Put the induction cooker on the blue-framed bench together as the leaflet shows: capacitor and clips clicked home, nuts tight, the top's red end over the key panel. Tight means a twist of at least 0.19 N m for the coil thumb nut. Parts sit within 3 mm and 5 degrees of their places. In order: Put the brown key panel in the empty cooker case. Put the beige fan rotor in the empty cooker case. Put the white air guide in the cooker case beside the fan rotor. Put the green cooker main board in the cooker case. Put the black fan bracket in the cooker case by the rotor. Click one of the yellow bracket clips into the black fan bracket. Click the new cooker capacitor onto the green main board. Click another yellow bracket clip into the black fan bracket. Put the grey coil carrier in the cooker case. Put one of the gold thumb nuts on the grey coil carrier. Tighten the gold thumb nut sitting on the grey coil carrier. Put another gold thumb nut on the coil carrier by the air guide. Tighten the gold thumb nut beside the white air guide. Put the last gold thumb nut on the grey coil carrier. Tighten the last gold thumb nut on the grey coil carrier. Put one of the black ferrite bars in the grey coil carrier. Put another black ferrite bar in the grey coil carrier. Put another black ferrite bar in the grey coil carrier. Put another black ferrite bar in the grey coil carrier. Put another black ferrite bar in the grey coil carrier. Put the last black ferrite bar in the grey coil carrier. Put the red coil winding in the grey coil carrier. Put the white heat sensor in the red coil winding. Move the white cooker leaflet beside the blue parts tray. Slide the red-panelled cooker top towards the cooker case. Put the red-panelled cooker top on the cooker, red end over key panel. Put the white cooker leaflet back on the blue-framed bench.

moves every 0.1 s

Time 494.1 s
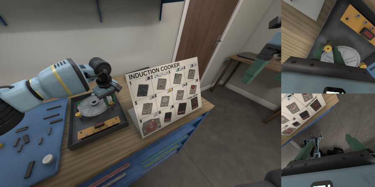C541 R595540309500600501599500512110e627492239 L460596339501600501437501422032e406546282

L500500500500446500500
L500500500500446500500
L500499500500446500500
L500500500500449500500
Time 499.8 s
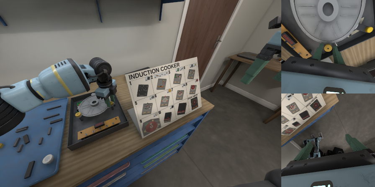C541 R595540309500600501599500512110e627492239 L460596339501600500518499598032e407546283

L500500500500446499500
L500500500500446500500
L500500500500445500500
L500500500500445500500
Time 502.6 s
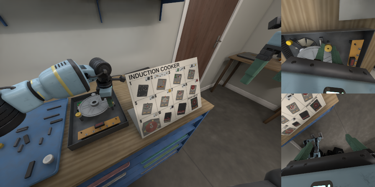C541 R595540309500600501599500512110e627492239 L460597339501600501509500400022e406547283

L500500500501554500500
L500500500500555501500
L500500500500554501500
L500500500501554500500
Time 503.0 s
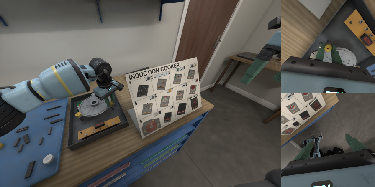C541 R595540309500600501599500512110e627492239 L460597339501600501434501425022e407547283

L500500500500554500500
L500500500500555500500
L500500500500555500500
L500500500500554500500
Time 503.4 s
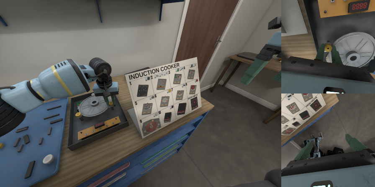C541 R595540309500600501599500512110e627492239 L460597339501600501400501497022e406547282

L500500500500554500500
L500500500501554501500
L500500500501554501500
L500500500500554500500
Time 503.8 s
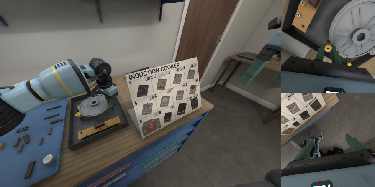C541 R595540309500600501599500512110e627492239 L460597339501600501429500570022e406546282

L500499500500555500500
L500499500500555501500
L500499500500554501500
L500499500500554501500
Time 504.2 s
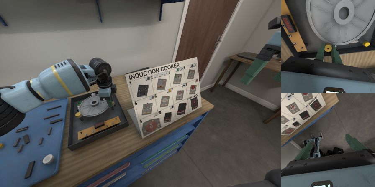C541 R595540309500600501599500512110e627492239 L460597339501600501502499600022e406546282

L500499500500554500500
L500499500500555500500
L500499500500555501500
L500499500500554501500
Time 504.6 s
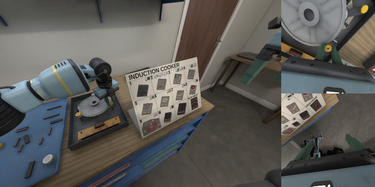C541 R595540309500600501599500512110e627492239 L460597339501600500574499567022e407546283

L500499500500554500500
L500499500500554500500
L500499500500555500500
L500499500500555501500
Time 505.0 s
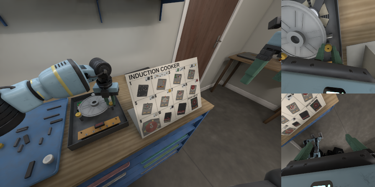C541 R595540309500600501599500512110e627492239 L460597339501600500600499492022e406546282

L500499500500550501500
L500499500500532500500
hold
hold
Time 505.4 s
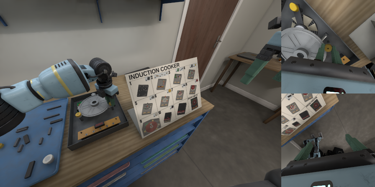C541 R595540309500600501599500512110e627492239 L460597339501600500585499447022e406546283

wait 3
L500498500
hold
hold
L500498500500478500510e501495501
L500498500500455500500
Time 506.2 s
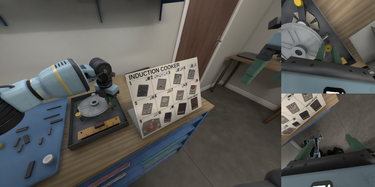C541 R595540309500600501599500512110e627492239 L460596339501600501594499467029e407545283

L500498500500446500500
L500501499500446500500
L500502499500446500500
L500501500500445500500
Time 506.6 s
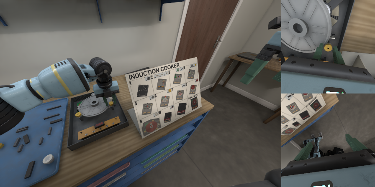C541 R595540309500600501599500512110e627492239 L460596339501600501589499546032e407545283

L500500500500445500500
L500500500500446500500
L500500500500446500500
L500500500500446499500e499498500
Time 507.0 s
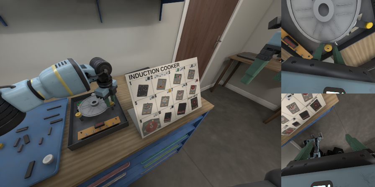C541 R595540309500600501599500512110e627492239 L460596339501600500528500596032e407546283

L500500500500446499500
L500500499500445500500
L500500500500445500500
L500500500500446500500
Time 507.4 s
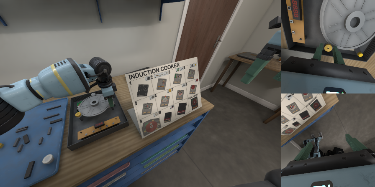C541 R595540309500600501599500512110e627492239 L460596339501600500449501586032e407545283

L500500500500446500500
L500500500500446500500
L500500500500446500500
L500500500500446500500e500498500
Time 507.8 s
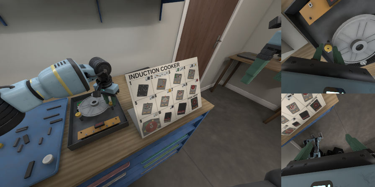C541 R595540309500600501599500512110e627492239 L460596338501600500403501523032e407546283

L500500500500446500500
L500500500500446500500
L500500500500445500500
L500500500500445500500
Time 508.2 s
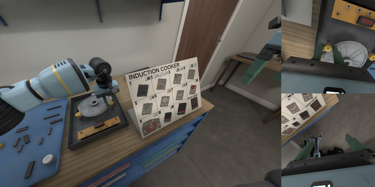C541 R595540309500600501599500512110e627492239 L460596339501600500417501445032e406546282

L500500500500446500500
L500500500500446500500
L500500500500446500500e500497500
L500500500500446500500
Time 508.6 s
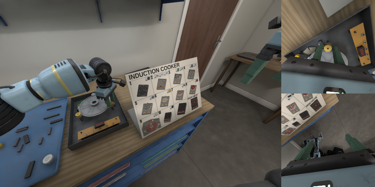C541 R595540309500600501599500512110e627492239 L460596339501600501483501402032e406546283

L500499500500445500500
L500500500500449500500
L500500500500468500500
hold
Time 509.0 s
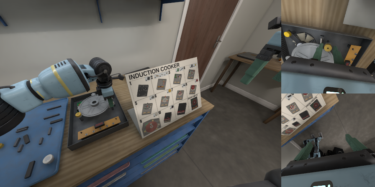C541 R595540309500600501599500512110e627492239 L460596339501600501540500409032e406546283

hold
L500500500500500500468
hold
hold
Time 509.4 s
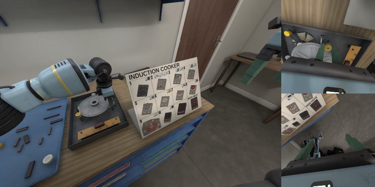C541 R595540309500600501599500512110e627492239 L460596339501600501541500409023e406546283

hold
L500500500500504500500
L500500500500523500500
L500500500500543500500
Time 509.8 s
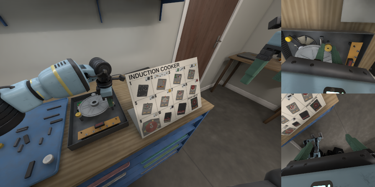C541 R595540309500600501599500512110e627492239 L460596339501600501518500402022e406546283

L500500500500552500500
L500500500500554500500
L500500500500554500500
L500500500500554500500
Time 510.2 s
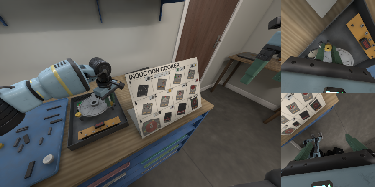C541 R595540309500600501599500512110e627492239 L460596339501600500442501418022e406546282

L500500500500555500500
L500500500500555500500
L500500500500554500500
L500500500500554500500
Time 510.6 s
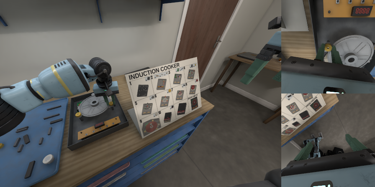C541 R595540309500600501599500512110e627492239 L460596339502600500401502486022e406546283

L500500500500554500500
L500500500500555500500
L500500500500555500500
L500500500500554500500
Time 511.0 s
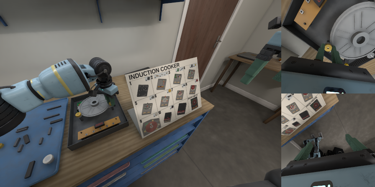C541 R595540309500600501599500512110e627492239 L460596339501600500422501563022e407546283

L500500500500554500500
L500500500500554500500
L500500500500555500500
L500500500500555500500
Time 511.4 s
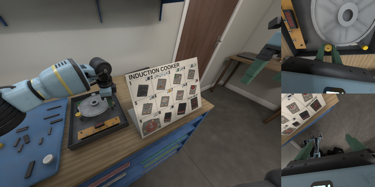C541 R595540309500600501599500512110e627492239 L460596339501600500492500600022e407546283

L500500500500554500500
L500500500500554500500
L500500500500554500500
L500500500500554500500
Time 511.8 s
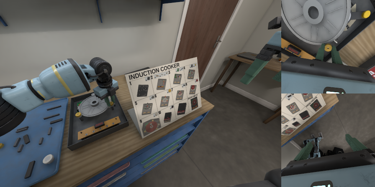C541 R595540309500600501599500512110e627492239 L460596339501600500566500575022e407546283

L500500500500555500500
L500500500500555500500
L500500500500554500500
L500500500500554500500
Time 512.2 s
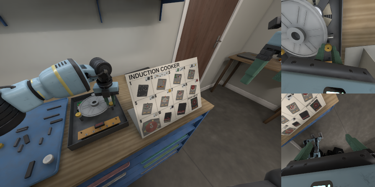C541 R595540309500600501599500512110e627492239 L460596339501600500600499503022e407546283

L500500500500554500500
L500500500500551500500e498496499
L500499500500532500500
L500499500500512500500
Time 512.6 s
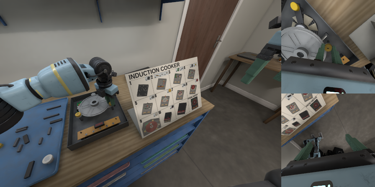C541 R595540309500600501599500512110e627492239 L460596338501600500585500447022e406545282

hold
hold
L500500500500477500510
L500500500501454500500
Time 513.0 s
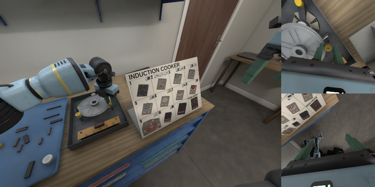C541 R595540309500600501599500512110e627492239 L460596339501600501594500467032e406545283

L500500500501446500500
L500500500500446500500
L500501500500446499500
L500501500500445499500
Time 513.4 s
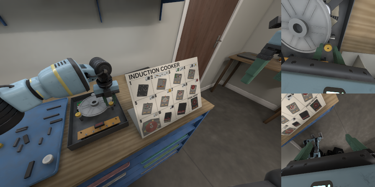C541 R595540309500600501599500512110e626492239 L460596339501600501589499546032e406545283

L499500500500445500500
L500500500500446500500
L500500500500446500500e500497500
L500500500500446500500
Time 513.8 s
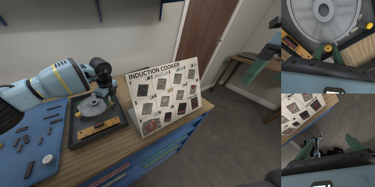C541 R595540309500600501599500512110e627492239 L460596339500600500528500596032e407545283

L500499500500446500500
L500500499500445500500
L500500500501445500500
L500500500501446500500
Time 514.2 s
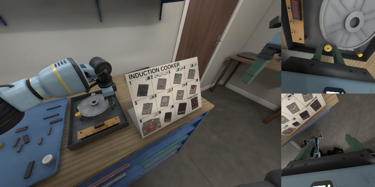C541 R595539309500600501599500512110e627492239 L460596338500600500449500586032e407545283

L500500500500446500500
L500501500500446500500
L501500500500446500500
L500500500500446500500
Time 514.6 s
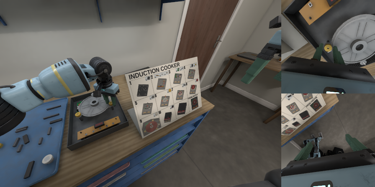C541 R595539309500600501599500512110e627492239 L460596338501600500403501523032e407546283

L500500500500445500500e499498499
L500500500500445500500
L500499500501446500500
L500501500500446500500
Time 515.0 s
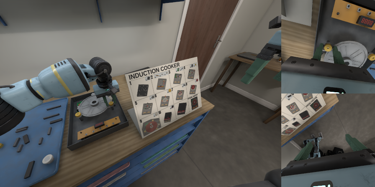C541 R595540309500600501599500512110e627492239 L460596338501600500417501445032e407546283

L500500500500446500500
L500500500500446500500
L500500500500446500500
L500500500500445500500
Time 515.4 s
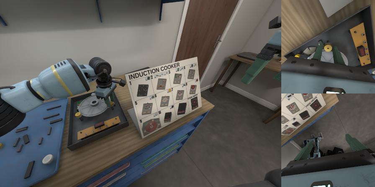C541 R595540309500600501599500512110e627492239 L460596339501600500483500401032e407546283

L500500500500445500500e499497499
L500500500500450500500
L500499500500468500500
hold
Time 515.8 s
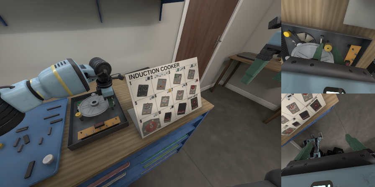C541 R595540309500600501599500512110e627492239 L460596339501600500541500409032e406546283

L500500500
L500500500500500500468
hold
hold
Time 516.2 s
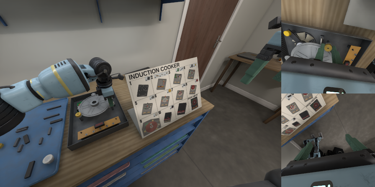C541 R595540309500600501599500512110e627492239 L460596339501600500541500409024e406546283

hold
L500500500500504500500
L500500500500523500500
L500500500500543500500
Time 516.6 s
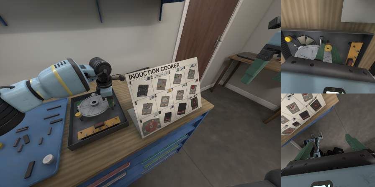C541 R595540309500600501599500512110e627492239 L460596339501600500519500402023e406546283

L500500500500552500500
L500500500500554500500
L500500500500554500500
L500500500500555500500
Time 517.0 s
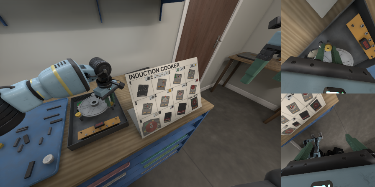C541 R595540309500600501599500512110e627492239 L460596339501600500442501418022e406546283

L500500500500555500500
L500500500500554500500
L500500500500554500500
L500500500500554500500
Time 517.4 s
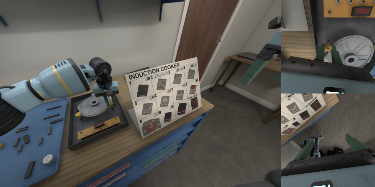C541 R595540309500600501599500512110e627492239 L460596339501600500401501486022e407546283

L500500500500555500500
L500500500500555501500
L500500500500554501500
L500500500500554500500
